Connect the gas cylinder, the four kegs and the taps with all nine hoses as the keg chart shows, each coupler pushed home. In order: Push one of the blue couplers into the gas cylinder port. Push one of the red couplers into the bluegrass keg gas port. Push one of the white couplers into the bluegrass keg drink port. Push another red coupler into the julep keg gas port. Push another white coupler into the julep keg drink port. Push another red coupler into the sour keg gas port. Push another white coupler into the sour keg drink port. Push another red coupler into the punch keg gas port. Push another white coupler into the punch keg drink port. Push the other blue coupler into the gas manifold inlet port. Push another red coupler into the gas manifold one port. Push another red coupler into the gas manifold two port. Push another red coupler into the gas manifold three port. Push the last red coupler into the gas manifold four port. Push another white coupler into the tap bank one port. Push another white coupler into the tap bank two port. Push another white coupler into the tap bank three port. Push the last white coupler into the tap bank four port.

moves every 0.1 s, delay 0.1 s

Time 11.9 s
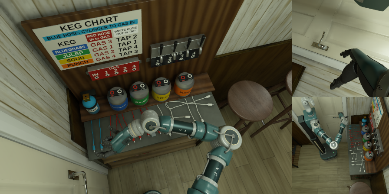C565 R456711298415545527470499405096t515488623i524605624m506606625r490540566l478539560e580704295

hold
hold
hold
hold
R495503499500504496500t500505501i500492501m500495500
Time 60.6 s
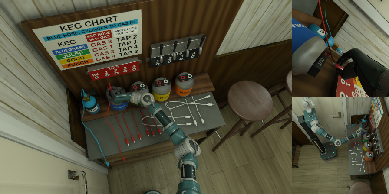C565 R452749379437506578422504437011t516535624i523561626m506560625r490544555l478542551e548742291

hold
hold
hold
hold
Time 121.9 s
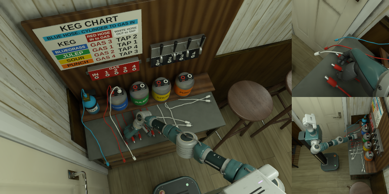C565 R478821326505599489410500456025t514526624i524567625m506566624r490540566l479539559e547733296

Rm500503502
Rt502501500i500498500m500501502
R504503498t500504500i500495500m500497501e508505505
R504504497e513507508
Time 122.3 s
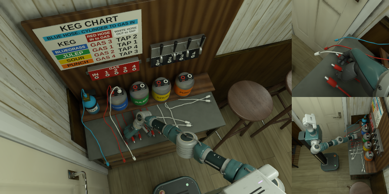C565 R478821326505599489410500456024t516527624i524567625m506565624r490540566l479539559e547733297

Rt499504500i500495500m500497501e511507507
Rt499504500i500495500m500497501
Rt500504500i500495500m500497501
Rt500505500i500495500m500496501
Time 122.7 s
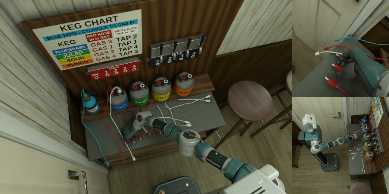C565 R478821326505599489410500456017t515529625i524560626m506562625r490540566l479539559e550734299

Rt500506500i500495500m500496501
Rt500502500i500499500m500496501
Rt500502499m500496500
Rm500495500
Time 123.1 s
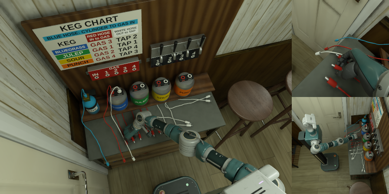C565 R478820326505599489410500456014t515529625i524558626m506558625r490540566l479539559e550734299

Rt501512497i499494498m500497499
Rt502523493i498489496m500493497r500500498l500500498
Rt503533488i497485494m499489494r500500497l501500497
Ri497485494
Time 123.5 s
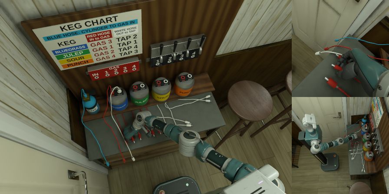C565 R478821326505599489410500456011t515531625i524556625m506557624r490540564l479539558e550734299

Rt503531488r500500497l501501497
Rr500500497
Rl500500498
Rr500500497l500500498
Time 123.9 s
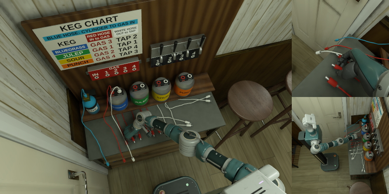C565 R478821326505599489410500456010t515532625i524556626m506557624r490540561l479540555e550734299

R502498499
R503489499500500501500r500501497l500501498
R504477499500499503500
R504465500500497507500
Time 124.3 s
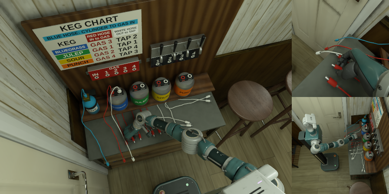C565 R479818326505599490410500456010t514532625i524556626m506557625r490540558l479540553e561736306

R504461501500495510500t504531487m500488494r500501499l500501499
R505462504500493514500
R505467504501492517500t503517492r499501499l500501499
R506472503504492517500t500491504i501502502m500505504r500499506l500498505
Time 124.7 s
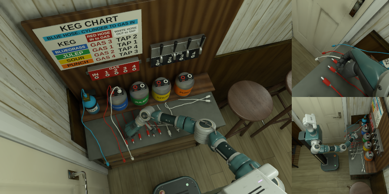C565 R480802327487599491416484448000t515546621i523551624m506551622r490541557l478541551e575736315

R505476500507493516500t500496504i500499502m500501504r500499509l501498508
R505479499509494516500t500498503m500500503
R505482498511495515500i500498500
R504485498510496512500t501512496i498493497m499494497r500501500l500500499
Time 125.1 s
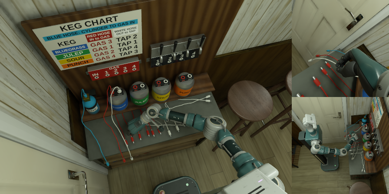C565 R481792328466594501426474438000t515541625i524551626m507552626r490540566l479539559e588738317

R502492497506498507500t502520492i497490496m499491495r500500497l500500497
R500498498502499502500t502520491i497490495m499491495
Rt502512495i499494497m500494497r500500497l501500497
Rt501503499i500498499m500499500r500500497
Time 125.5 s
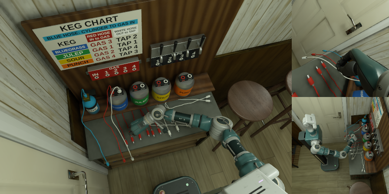C565 R481790328460592506429473435000t515545623i523550625m506551625r490540563l479539556e591739317

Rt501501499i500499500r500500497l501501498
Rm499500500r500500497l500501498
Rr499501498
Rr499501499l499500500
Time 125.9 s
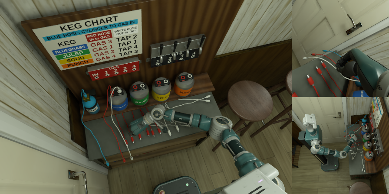C565 R481790328460592505429473435000t515543624i524551626m506551625r491540560l479540554e591739317

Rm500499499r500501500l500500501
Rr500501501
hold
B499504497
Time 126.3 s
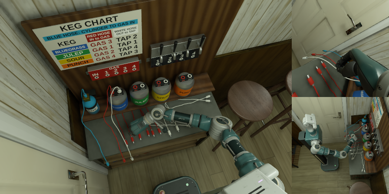C565 R481790328460592505429473435000t515543623i524551626m506551625r490541560l479540554e591739317

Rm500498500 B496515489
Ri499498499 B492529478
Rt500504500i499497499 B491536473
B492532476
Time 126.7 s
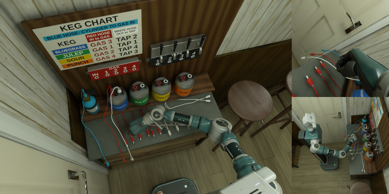C565 R477790327461592508425473439000t515542624i524551626m506551625r490541560l479540554e587739311

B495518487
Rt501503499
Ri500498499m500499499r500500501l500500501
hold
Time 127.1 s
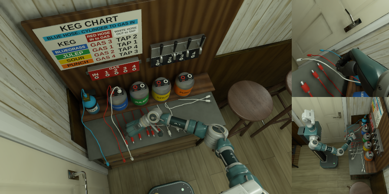C565 R477790327461592508424473440000t515543624i524551626m506551625r490541560l479540555e586739308

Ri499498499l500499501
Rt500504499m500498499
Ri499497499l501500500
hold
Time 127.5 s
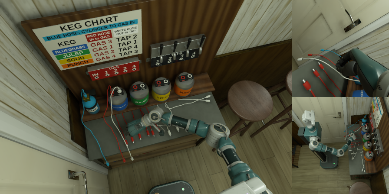C565 R477790327461592508424473440000t515543624i524551626m506551625r490541561l478540556e586739308

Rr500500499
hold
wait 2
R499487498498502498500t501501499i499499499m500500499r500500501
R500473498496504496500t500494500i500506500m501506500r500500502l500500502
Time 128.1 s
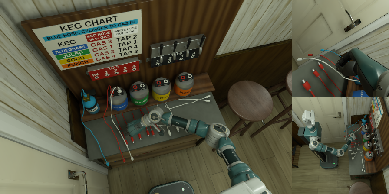C565 R477790327461592508424473440000t515543624i524551626m506551625r490541561l479540555e586738309

R500462497494506492500t500486500i501515501m500513500l500499503
R500463496492508489500t500484501i501514501m500515501r500500502
R499472495492508486500t500488500i500511500r500500502l500499502
R499488493493508484500l500500502
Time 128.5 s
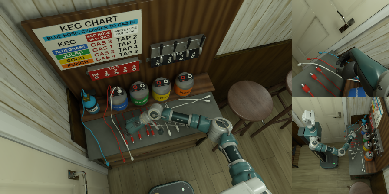C565 R478776326473596502416477451020t515530625i525564626m506565625r490541563l479539558e586727315

R498507494494507484500r500500502
R498524495494507484500
R498540498496505487500r500499501
R498548500497504491500r500499501
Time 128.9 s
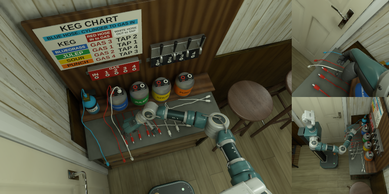C565 R478783324496600494408494462026t515526624i524567626m506567626r490541565l479539560e577724315

R498552501498502494500
R498549502499501496500
R498541502
R499531502501501499500
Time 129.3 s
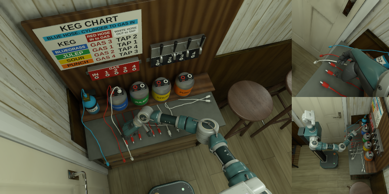C565 R478803325503600491407500464026t515526624i524567626m506567626r490540566l479539560e568732308

R500517500
hold
hold
hold
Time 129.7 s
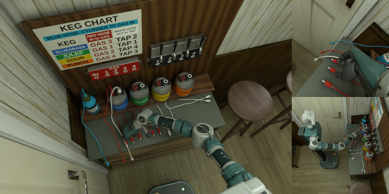C565 R478808325503600492407500464026t515526624i524567626m506567626r490540566l479539560e567734307

R500510499499500500500
R500521499498500499500
R500528497498500499500
R501527498498500499500
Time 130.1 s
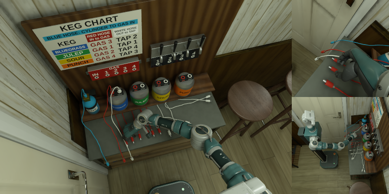C565 R478815325504599490407500464026t515526624i524567626m506567626r490540566l479539560e562736303

R502524498
R501518498
R500510498
R502509499
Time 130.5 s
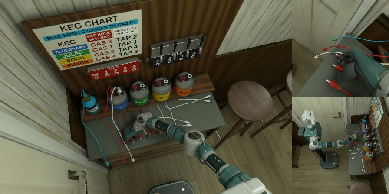C565 R478821325504599489407499464026t515526624i524567626m506565624r490540566l479539560e555738298

hold
Rm500504502
Rt499501501
Rt499502501m500505502
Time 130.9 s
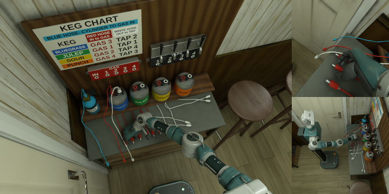C565 R477821325504599489407500464026t516525624i524567626m506565624r490540566l479539560e554737298

hold
Rm500505503
Rm500505503
Rt498501500
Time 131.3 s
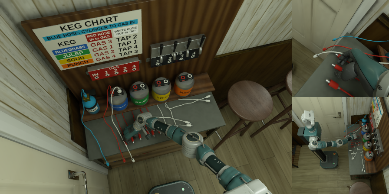C565 R478821325505599489407500464025t516526625i524567626m506566624r490540566l479539560e553737298

R503509498t498505500i500496500m500501502
R503506498t499507500i500494500m500497501
R503504498m500496501
R503504498t499509499i500494500m500495500
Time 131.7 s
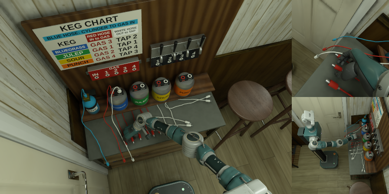C565 R477820325504599489407500464020t516529625i524562626m506564625r490540566l479539560e555738298

Rt499509499i500494500m500495500
Rt500508499i500494500m500495500
Rt500502499i499499499m500496500
Rt501513496i498492497m500495498r500500499l500500499
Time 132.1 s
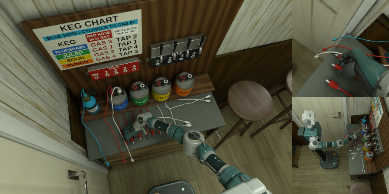C565 R477820325504599489407500464013t515532626i525559626m506560625r490540566l479539560e556738299

Rt502524491i497487495m499490496r500500497l500500497
Rt503533486i497483494m499487494l501500497
Rr500500497
Rr500500497l501501498
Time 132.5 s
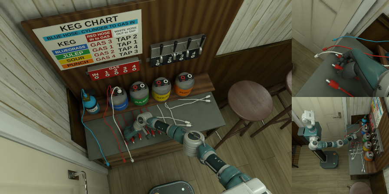C565 R478821325504599489407500464010t515533625i524557626m506559624r490540563l479539557e556738299

Rl501500498
Rr500500497l500500498
Rr500500497l500500498
hold
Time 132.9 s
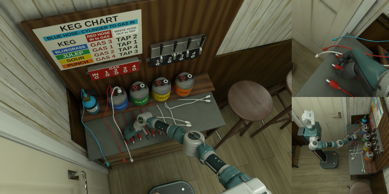C565 R478821325504599489407500464010t515533625i525557626m506559624r491540560l479540554e556738299

Rr500501497l500501498
hold
R502500498
R502490498500500500500r499501499l500501498
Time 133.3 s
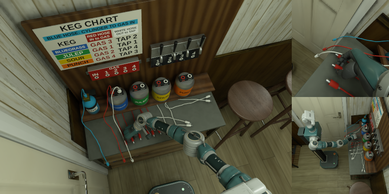C565 R478821325504599489407500464010t515533625i525557626m506559624r491541557l479541552e556738299

R502478499500499502500
R502465501501497505500
R503461502501494508500r500502499
R504460504502491511500
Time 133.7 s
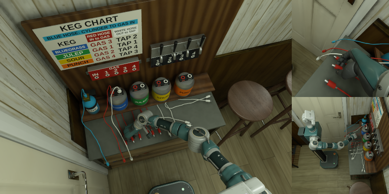C565 R478809326499600490408495460010t514533625i525557626m507559625r490542556l478541551e567735306

R504464504503490514500
R505470503505490515500
R505476500507490515500
R505480499509490515500
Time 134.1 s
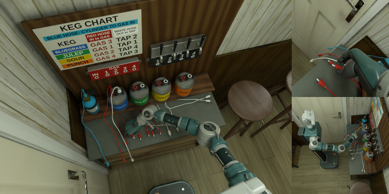C565 R479797327482598495416482448010t514533625i525557626m507559625r490543556l478541551e578735309

R504482498510491515500
R504484498511492515500
R504485497512492514500
R505487496512492514500
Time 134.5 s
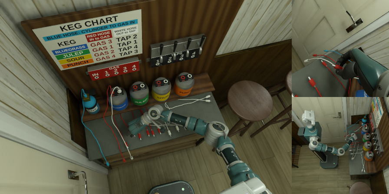C565 R481789327460591508430475433010t514533625i525557626m507559625r490543556l478541551e587737309

R504487496512493514500
R504488496512493514500
R503487497512493514500
R504489497512493514500
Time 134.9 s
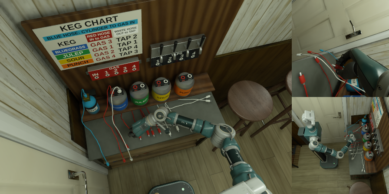C565 R482784327444581517441475423010t514533625i525557626m507559625r490543556l478541551e595741307

R504488497513493514500
R504485497513493514500
R504479498513493514500
R505472500513493513500
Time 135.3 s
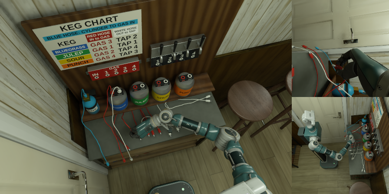C565 R483776326426562524455480413010t514533625i525557626m507559625r490543556l478541551e601745303

R505466501513494511500
R505463503512495509500
R505461504511496507500
R505460505509497505500
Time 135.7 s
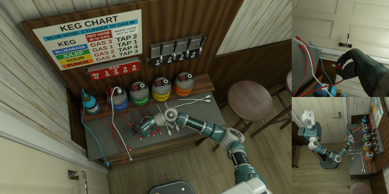C565 R485761328416547528464491407010t514533625i525557626m507559625r490543556l478541551e605743304

R504460505508498503500
R504459505507499502500
R504459505506499501500
R504459505505499501500
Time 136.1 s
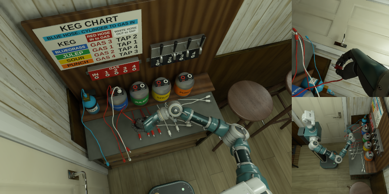C565 R487744331414541531466499406010t514533625i525557626m507559625r490543556l478541551e608735309

R504460506505499500500
R504460506504500500500e499481510
R504459507504500499500e498480510
R503459506504501499500
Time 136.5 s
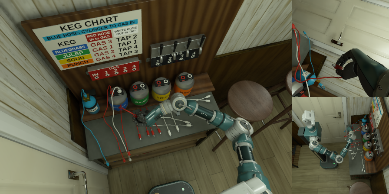C565 R489727334414540533466505406010t514533625i525557626m507559625r490543556l478541551e608727313

R503458506504501498500
R503459506503501498500
R503459506503501498500
R503459506503501498500
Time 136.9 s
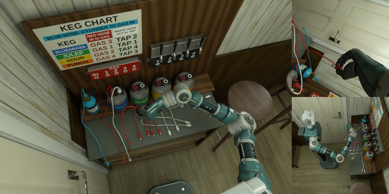C565 R491710337416540536465510407010t514533625i525557626m507559625r490543556l478541551e608716317

R503459506503502497500
R503459507502502497500
R503459507502502497500
R504459507502502497500
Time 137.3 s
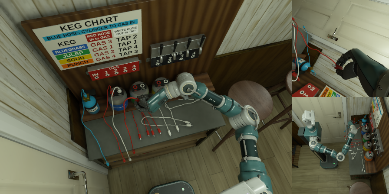C565 R493694341419543539464515408010t514534625i525557626m507560625r490543556l478541551e606704321

R503459506502502497500
R503458506502502497500
R502459506502502496500
R503461506502502496500
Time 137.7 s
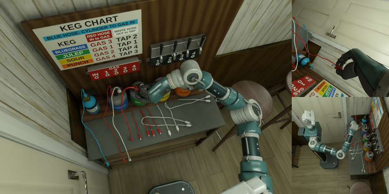C565 R495677344422546542462519409010t514534625i525557626m507560625r490543556l478541551e602691322

R502468505501502497500
R501481502501502499500
hold
hold
